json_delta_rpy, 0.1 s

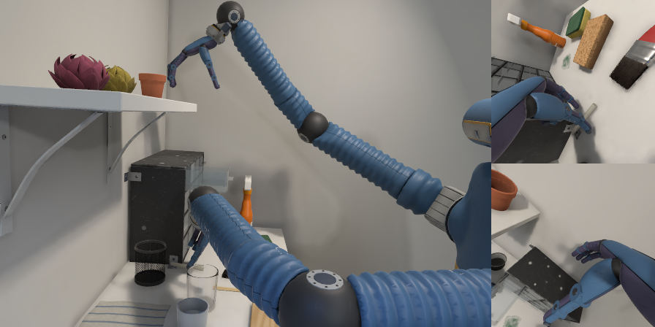R 854 -328 1393, 0 0 -100, 100 0 0, 116, tips 15 -27 139, 23 111 142, 6 111 142, -11 111 137. L 815 -192 878, 34 -7 -94, 20 98 0, 23, tips 16 -12 144, 15 -64 142, 6 -35 80, -9 -31 70. Camera 672 797 1315, 1 -99 -14, -100 -2 6

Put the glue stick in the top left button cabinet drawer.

{"left": {"position": {"x": 1.0, "y": 0.4, "z": -2.1}, "grip": 0.04, "thumb": {"thumb_x": 0.1, "thumb_y": -1.0, "thumb_z": 0.1}, "index": {"index_x": 0.2, "index_y": 3.1, "index_z": 0.0}}}
